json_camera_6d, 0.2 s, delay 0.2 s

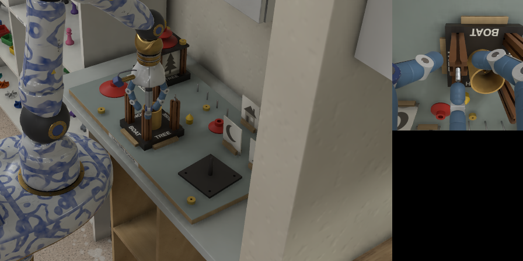R -129 -59 1734, -7 79 61, -10 -62 78, 36, tips 0 -26 147, 23 13 146, -22 13 147. Base. Camera 1173, 5 -78 -62
{"arm": {"position": [-0.129, -0.059, 1.734], "rotation": [-0.993, 0.010, -0.120, -0.100, -0.617, 0.781], "gripper": 0.036, "thumb": [0.000, -0.026, 0.147], "index": [0.023, 0.013, 0.146], "middle": [-0.022, 0.013, 0.147]}, "base": [0.000, 0.000, 0.000]}

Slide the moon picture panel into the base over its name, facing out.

{"arm": {"position": [-0.061, -0.091, 1.706], "rotation": [-0.993, 0.013, -0.118, -0.101, -0.610, 0.786], "gripper": 0.035, "thumb": [0.000, -0.026, 0.147], "index": [0.022, 0.012, 0.146], "middle": [-0.023, 0.013, 0.147]}, "base": [0.000, 0.000, 0.000]}
